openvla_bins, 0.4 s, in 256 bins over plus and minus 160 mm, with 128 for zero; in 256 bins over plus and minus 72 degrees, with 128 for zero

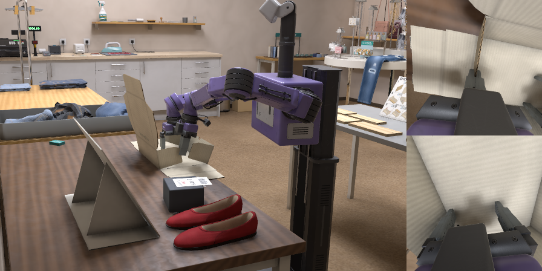R -130 64 2114, -2 97 24, -92 8 -39, 93. L -84 66 1897, -22 96 15, -40 -23 89, 3. Base. Camera 1379, 2 -97 -24

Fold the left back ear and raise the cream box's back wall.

124 120 126 125 128 127 254 133 135 131 128 128 128 0 128 128 128
